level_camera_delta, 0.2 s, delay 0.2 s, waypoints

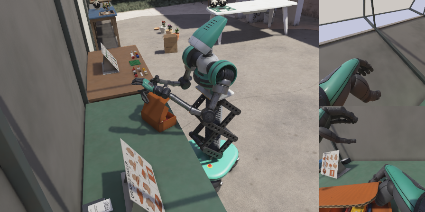R -171 956 1622, 16 57 -80, -92 -22 -34, 1, tips 0 32 120, 22 45 124, 8 52 128, -10 43 56, -22 42 51. L -226 777 1538, -88 37 29, 35 93 -13, 58, tips 15 -10 124, 21 -83 125, 4 -83 125, -12 -84 121, -27 -86 110. Base. Camera 1122, -4 53 85, 100 8 0

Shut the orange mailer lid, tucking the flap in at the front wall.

R463503553500499500532t511483504i502528499m499520498r500497504l500499503 L500500500500500500501t499500500i500499500r500501500l500500500 B500500500
